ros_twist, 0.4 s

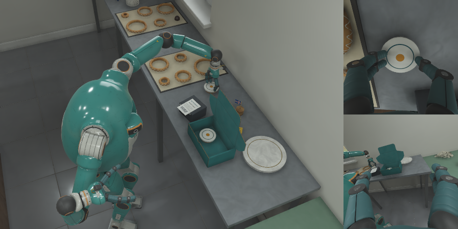R 189 -404 310, 80 59 -11, 56 -80 -20, 126, tips 0 -75 146, 12 74 147, -12 74 147. L 516 495 41, 0 2 -100, 51 -86 -2, 60, tips 0 40 145, 12 -36 145, -12 -38 145. Base. Camera 453 -1099 1548, -8 66 -75, 99 13 1

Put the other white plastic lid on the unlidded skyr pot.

right_twist: {linear: {x: 0.000, y: 0.000, z: 0.000}, angular: {x: 0.00, y: 0.00, z: 0.00}}
right_gripper: {position: 0.126}
right_thumb: {thumb_x: 0.000, thumb_y: 0.000, thumb_z: 0.000}
right_index: {index_x: 0.000, index_y: 0.000, index_z: 0.000}
right_middle: {middle_x: 0.000, middle_y: 0.000, middle_z: 0.000}
left_twist: {linear: {x: 0.001, y: 0.000, z: 0.063}, angular: {x: 0.09, y: -0.16, z: 0.00}}
left_gripper: {position: 0.111}
left_thumb: {thumb_x: 0.000, thumb_y: 0.062, thumb_z: 0.000}
left_index: {index_x: 0.000, index_y: -0.073, index_z: -0.001}
left_middle: {middle_x: 0.000, middle_y: -0.069, middle_z: -0.001}
cmd_vel: {linear: {x: 0.000, y: 0.000}, angular: {z: 0.000}}
